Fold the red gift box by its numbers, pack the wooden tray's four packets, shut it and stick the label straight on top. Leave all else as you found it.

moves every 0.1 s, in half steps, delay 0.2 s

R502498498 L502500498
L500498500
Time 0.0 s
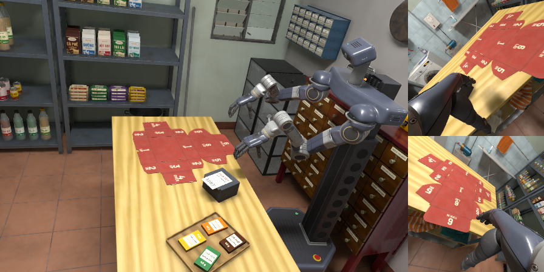C531 R582692631500600500400500492096t515488623i521606624m504606625r487607622l472604602e639680694 L583700548500600500600500508096t515512623i521394624m504394625r487393622l472396602e657701576

L496492502502502502500
L488482505504502506500e490496495
L479470510505504510500e483496487
L471460516507506513500e475494484
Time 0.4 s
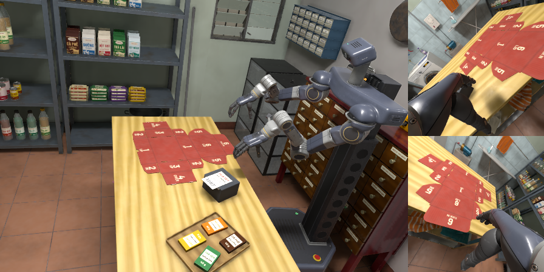C531 R582692631500600500400500492096t515488623i521606624m504606625r487607622l472604602e639680694 L582699549499600501600501507096t515512623i521394624m504394625r487393622l472396602e656701577

L465448519507508517500e469490482
L462438521508510519500e462486477
L458428523510512519500e457484469
L458422523510514521500e453480462
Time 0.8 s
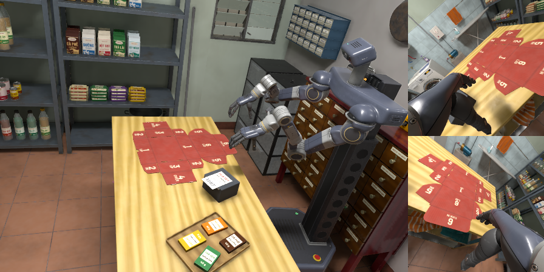C531 R582692631500600500400500492096t515488623i521606624m504606625r487607622l472604602e639680694 L574689553489599506599511502096t515512623i521394624m504394625r487393622l472396602e651699573

L462416523508514521500e452480454
L466416523504516520500e452478446
L471420520501518518500e453474437
L477428518501518514500e456474429
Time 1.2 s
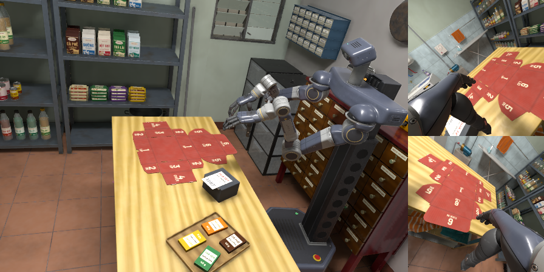C531 R582692631500600500400500492096t515488623i521606624m504606625r487607622l472604602e639680694 L564672559475596513596526493096t515512623i521394624m504394625r487393622l472396602e641695565

L481438514499516510500e460472421
L487452507494516506500e465470414
L490468501492514501500e471468410
L493484492490510495500e479466405
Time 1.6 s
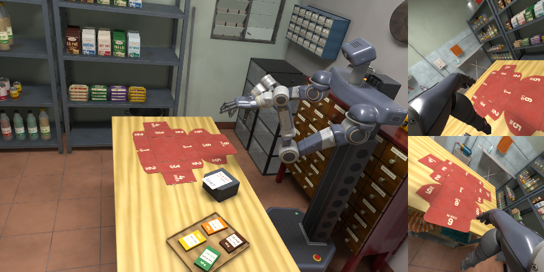C531 R582692631500600500400500492096t515488623i521606624m504606625r487607622l472604602e639680694 L559657563468594515592534480096t515512623i521394624m504394625r487393622l472396602e631689550

L497502482489508489500e489466405
L500518470489504485500e497464406
L503530460490500481500e505466407
L504538452490498477500e511464411
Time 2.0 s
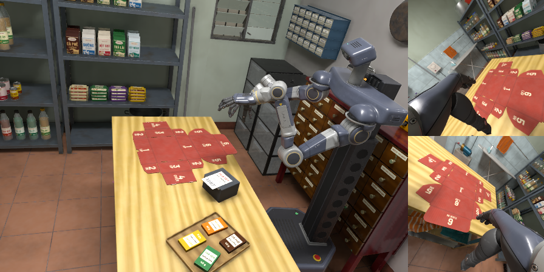C531 R582691631500600500400500492096t515488623i521606624m504606625r487607622l472604602e639680694 L557656560475596509592526470096t515512623i521394624m504394625r487393622l472396602e626681530

L508544445490494475500e518464416
L511546439492490475500e522466424
L515546437494488476500e525470432
L517542438496488476500e526472442
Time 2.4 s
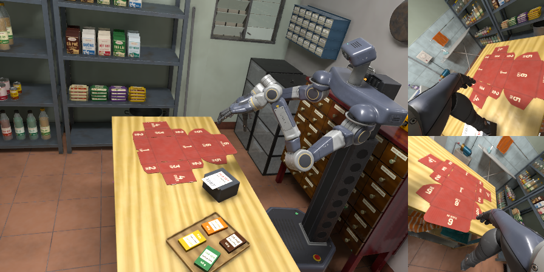C531 R582691631500600500400500492096t515488623i521606624m504606625r487607622l472604602e639680694 L558664550490600501595510471096t515512623i521394624m504394625r487393622l472396602e628673510

L518538442496488478500e524476452
L516532449497488482500e521478460
L515526457499490486500e518486471
L511518467499492490500e514484477
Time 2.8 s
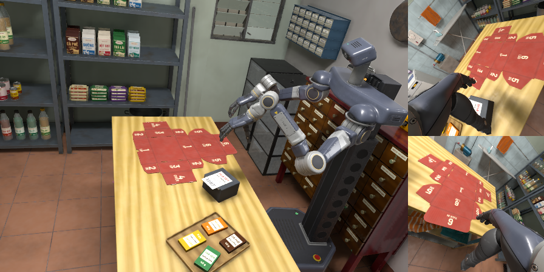C531 R582691631500600500400500492096t515488623i521606624m504606625r487607622l472604602e639680694 L562673537508600498598491480096t515512623i521394624m504394625r487393622l472396602e634667496

L509512481499494492500
L505504492
L504500500
hold
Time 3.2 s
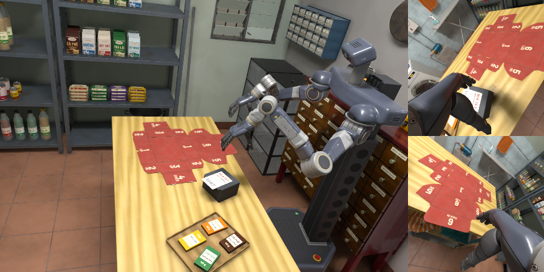C531 R582691631500600500400500492096t515488623i521606624m504606625r487607622l472604602e639680694 L565678529518598498598482487096t515512623i521394624m504394625r487393622l472396602e637664491

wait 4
L504496502
hold
hold
R498496502500498500500
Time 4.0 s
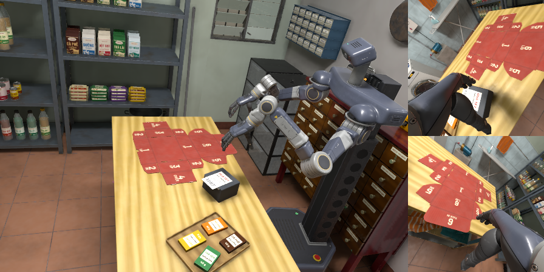C531 R582692631500600500400500492096t515488623i521606624m504606625r487607622l472604602e639680694 L565678529518598498598482487096t515512623i521394624m504394625r487393622l472396602e637664491

R468482506502492494500
R437466513503486488500
R425458514503482486500
R423458514503482486500
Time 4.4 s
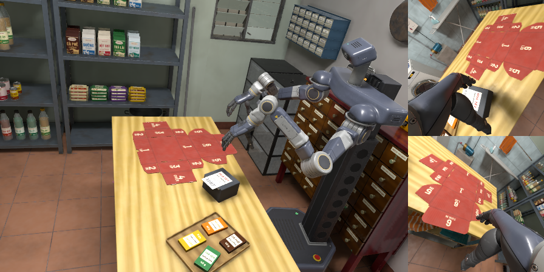C531 R577689632503600501401504488096t515488623i521606624m504606625r487607622l472604602e637678694 L566678529518598498598482487096t515512623i521394624m504394625r487393622l472396602e637664491

R425458516503482486500
R431460515501484488500e458440473
R459476509500490494500
R488492503
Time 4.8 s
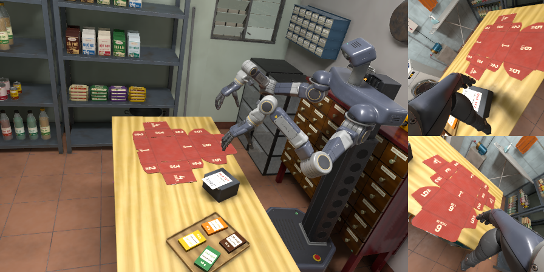C531 R561680635515599504405516475096t515488623i521606624m504606625r487607622l472604602e626666689 L565678529518598498598482487096t515512623i521394624m504394625r487393622l472396602e637664491

hold
hold
hold
hold
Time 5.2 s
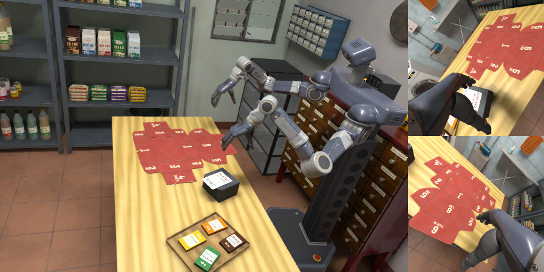C531 R557678636517599505406517472096t515488623i521606624m504606625r487607622l472604602e624661687 L565678529518598498598482487096t515512623i521394624m504394625r487393622l472396602e637664491

hold
R504500502
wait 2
R502498500
hold
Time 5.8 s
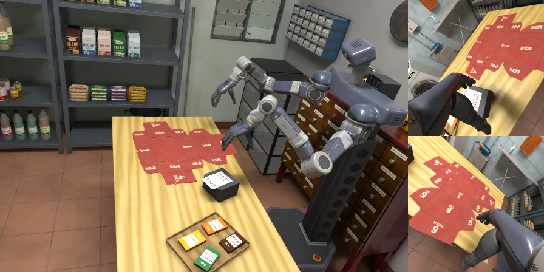C531 R557678636516599505406517472096t515488623i521606624m504606625r487607622l472604602e624661688 L565678529518598498598482487096t515512623i521394624m504394625r487393622l472396602e637664491

B500498501
B502493503
B504486505
B505478508
B507471511
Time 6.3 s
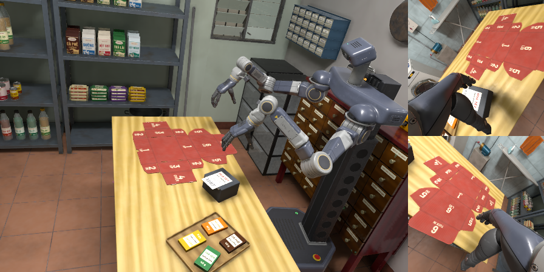C531 R557678636516599505406517472096t515488623i521606624m504606625r487607622l472604602e623661689 L565678529518598498598482487096t515512623i521394624m504394625r487393622l472396602e637664492

B509464514
B511458516
B512452518
B514447520
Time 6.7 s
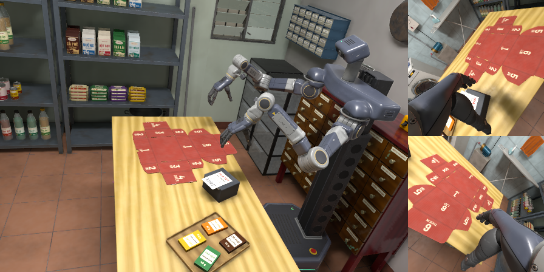C531 R551678644516599505407517469096t515488623i521606624m504606625r487607622l472604602e616661698 L563678537518598499598482491096t515512623i521394624m504394625r487393622l472396602e637664502

B515443522
B516440523
B516436524
B517434525
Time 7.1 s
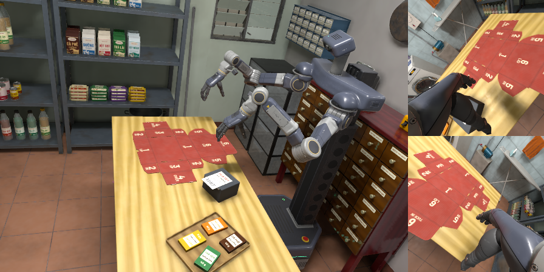C531 R541678656516599506409517463096t515488623i521606624m504606625r487607622l472604602e602661714 L559678550518598500598482497096t515512623i521394624m504394625r487393622l472396602e635664520

B517433526
B518432526
B518432526
L502500500 B518433525
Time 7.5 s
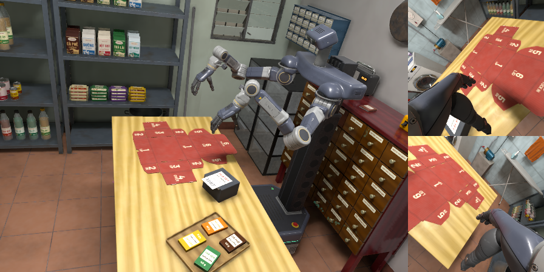C531 R526678672515599507412517456096t515488623i521606624m504606625r487607622l472604602e583661734 L553678568518598501598482504096t515512623i521394624m504394625r487393622l472396602e630664542

B517435524
B516438524
B515442523
B514446521
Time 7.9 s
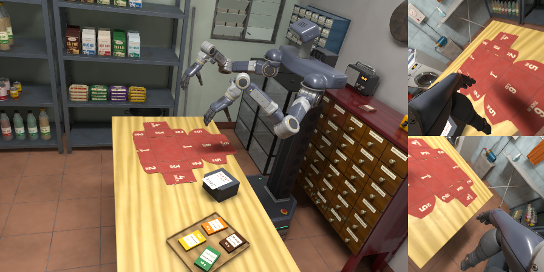C531 R512678685515599508415517450096t515488623i521606624m504606625r487607622l472604602e562661753 L545678583518598502598482511096t515512623i521394624m504394625r487393622l472396602e624664565

B512451519
B511456517
B510462514
B508469511
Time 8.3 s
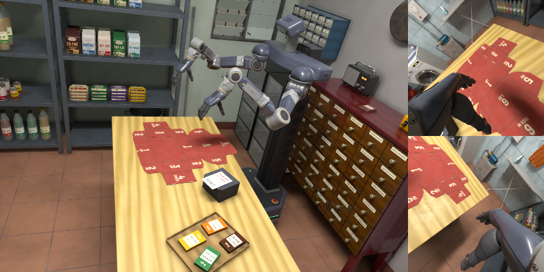C531 R496678697514599509419517444096t515488623i521606624m504606625r487607622l472604602e543661766 L537678598518598503597482518096t515512623i521394624m504394625r487393622l472396602e618664584

R504498498502500500500 B506476509
B504483507
B502490504
B500495503
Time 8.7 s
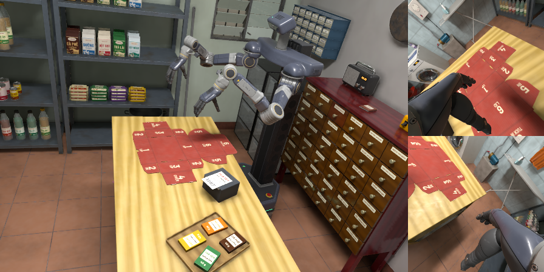C531 R487678703514598510421517441096t515488623i521606624m504606625r487607622l472604602e532661774 L532678605518598504596482522096t515512623i521394624m504394625r487393622l472396602e613664594

B500492510
B500482523
B501470536
B501460548
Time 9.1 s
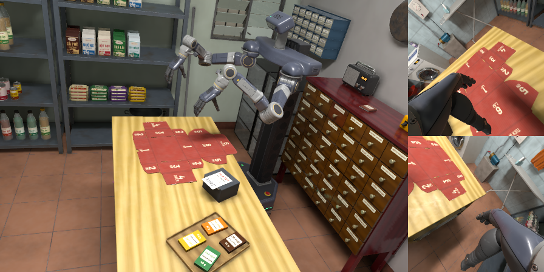C531 R486678703514598511422518440096t515488623i521606624m504606625r487607622l472604602e529661775 L533678606517598504596482523096t515512623i521394624m504394625r487393622l472396602e614664597

B502452557
B502446565
B503442571
B504440574
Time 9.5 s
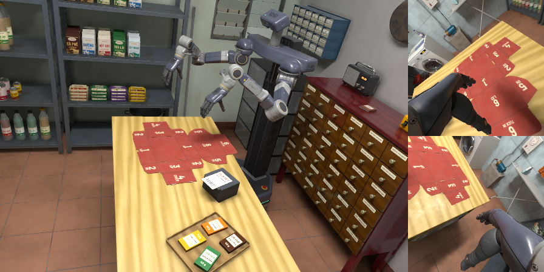C531 R481678696512598513431518429096t515488623i521606624m504606625r487607622l472604602e514661773 L541678606517598507591482537096t515512623i521394624m504394625r487393622l472396602e622664609

B504439574
B503441571
B503446566
B502452558
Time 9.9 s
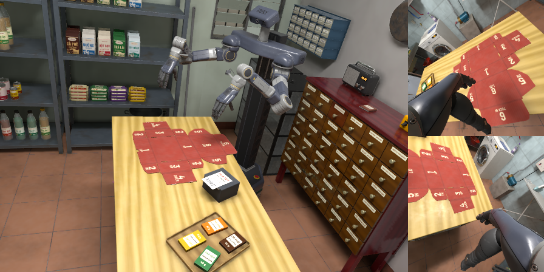C531 R477678683509598515449518416096t515488623i521606624m504606625r487607622l472604602e491661766 L555678609515598510581482556096t515512623i521394624m504394625r487393622l472396602e634664630

B501460549
B501469538
B501479526
B500490513
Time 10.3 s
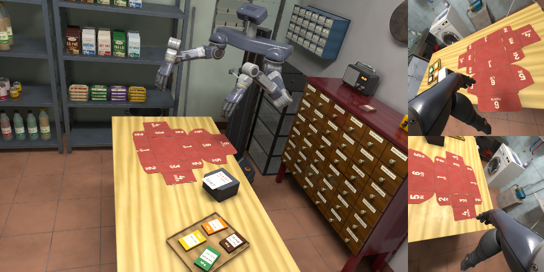C531 R474678673506598517465518408096t515488623i521606624m504606625r487607622l472604602e474661757 L564678615513598513569482570096t515512623i521394624m504394625r487393622l472396602e639664649

B500495507
B501490513
B502480527
B503470540
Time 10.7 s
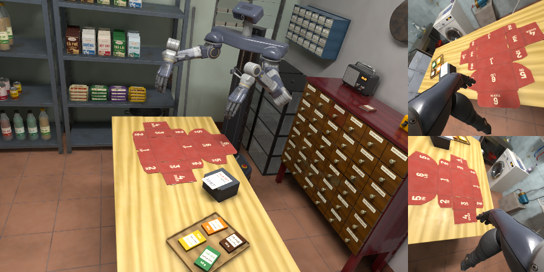C531 R474678669505598517470518406096t515488623i521606624m504606625r487607622l472604602e469661753 L567678616512598513566482573096t515512623i521394624m504394625r487393622l472396602e640664654

B504461550
B506454559
B507449567
B508446572
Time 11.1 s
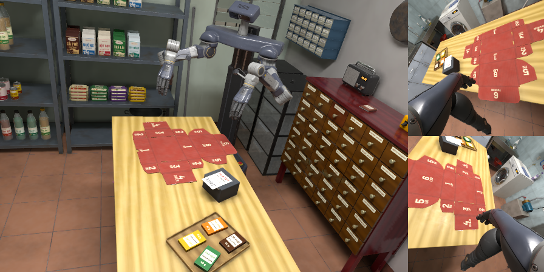C531 R476678661503598517481518403096t515488623i521606624m504606625r487607622l472604602e461661744 L574678618510598515557482580096t515512623i521394624m504394625r487393622l472396602e641664664

B508445574
B508445574
B508446572
B507449568
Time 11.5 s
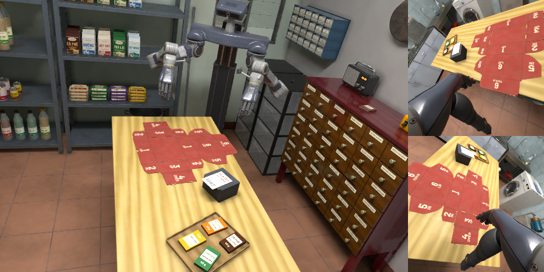C531 R479678646500598518502518402096t515488623i521606624m504606625r487607622l472604602e447661723 L585678625507598516538482591096t515512623i521394624m504394625r487393622l472396602e640664685

B506454561
B505461553
B504468543
B502477531
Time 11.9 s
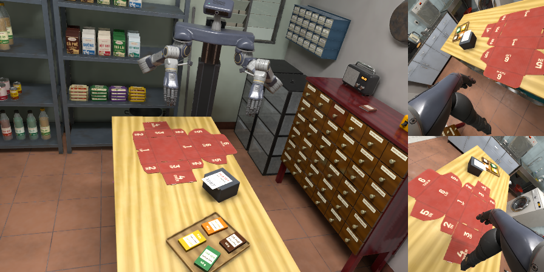C531 R485678632496598517522518404096t515488623i521606624m504606625r487607622l472604602e438661702 L593678634503598518519482597096t515512623i521394624m504394625r487393622l472396602e635664704

B501487518
B500495506
B500495501
B500489502
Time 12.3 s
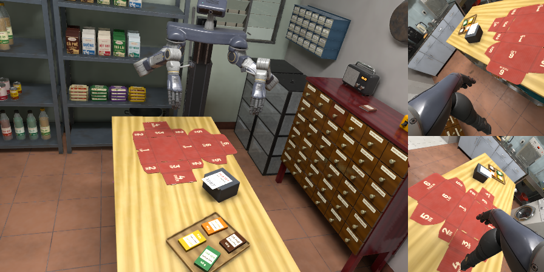C531 R489678626494598517532518407096t515488623i521606624m504606625r487607622l472604602e436661690 L596678639502598518509482598096t515512623i521394624m504394625r487393622l472396602e632664713

B500482505
B500475506
B500468508
B501461510
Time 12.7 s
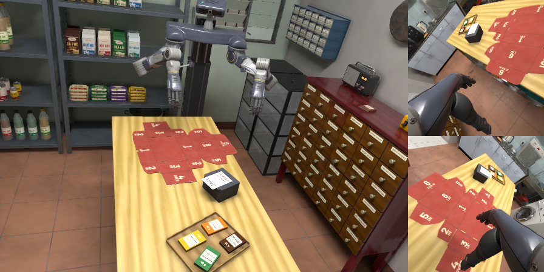C531 R488678626494598517533518407096t515488623i521606624m504606625r487607622l472604602e432661689 L595678639501598518508482598096t515512623i521394624m504394625r487393622l472396602e628664713

B501456511
B500451512
B500447513
B501442514
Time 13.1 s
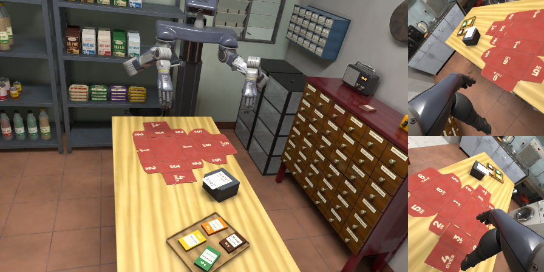C531 R475678622493598516535518408096t515488623i521606624m504606625r487607622l472604602e419661684 L582678639501598518505482598096t515512623i521394624m504394625r487393622l472396602e614664714

B501438515
B501435516
B501433517
B501431518
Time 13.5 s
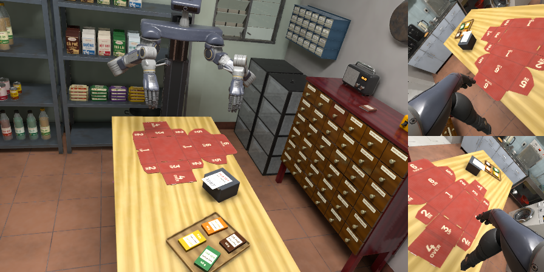C531 R457678617493598516539518410096t515488623i521606624m504606625r487607622l472604602e398661676 L563678638500598518501482598096t515512623i521394624m504394625r487393622l472396602e591664714

B501430518
B502430517
B502430517
B501431517
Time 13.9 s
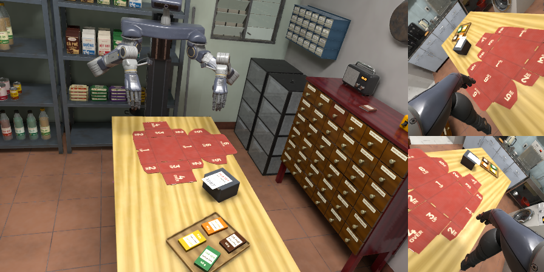C531 R436678609492598516544518412096t515488623i521606624m504606625r487607622l472604602e373661665 L540678636499598518496482598096t515512623i521394624m504394625r487393622l472396602e564664713

B501433517
B501436516
B501438515
B500442514
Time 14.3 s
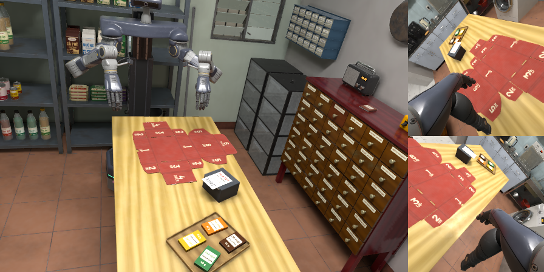C531 R414678599491598515549518414096t515488623i521606624m504606625r487607622l472604602e349661652 L517678632498598518490482598096t515512623i521394624m504394625r487393622l472396602e538664711

B500446514
B501451513
B501456511
B500463509
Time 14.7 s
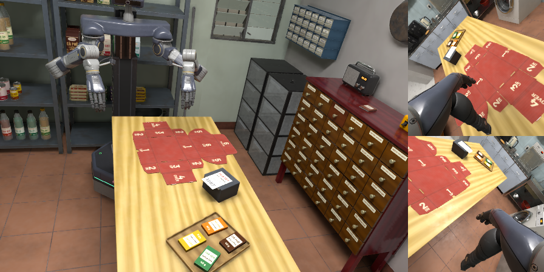C531 R396678591491598515552518417096t515488623i521606624m504606625r487607622l472604602e329661641 L497678628498598518486482597096t515512623i521394624m504394625r487393622l472396602e515664708

B500469508
B500475506
B500481505
B500488503
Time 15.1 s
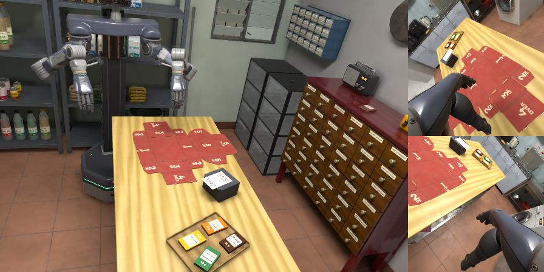C531 R385678585490598515555518418096t515488623i521606624m504606625r487607622l472604602e317661633 L485678625497598518483482597096t515512623i521394624m504394625r487393622l472396602e500664705

B500494502
B500495506
B499488517
B497477530
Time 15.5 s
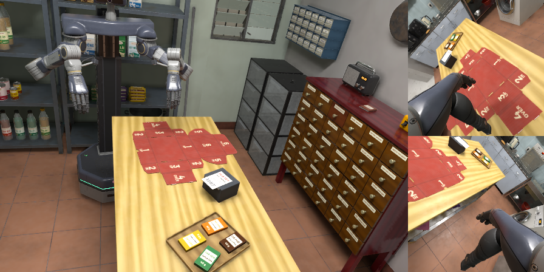C531 R381678583490598515556518419096t515488623i521606624m504606625r487607622l472604602e312661630 L481678624497598518482482597096t515512623i521394624m504394625r487393622l472396602e495664704

B496467542
B496459552
B496452561
B496447568
